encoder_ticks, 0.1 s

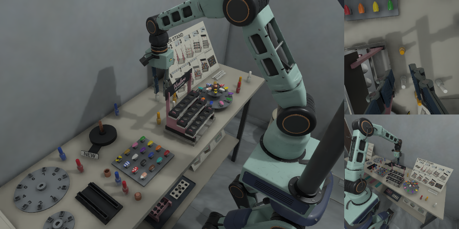R joints -16 30 -20 91 12 62 -107, 551 19 186, -1 1 -100, 99 17 -1, 33. Torso joints 313. Base. Camera -21 687 796, 46 -60 -65, -79 -61 0
1860,2389,1817,3078,2184,2758,833,33,313,0,0,2048

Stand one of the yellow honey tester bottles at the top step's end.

1940,2440,1874,3085,2264,2727,728,33,313,0,0,2048
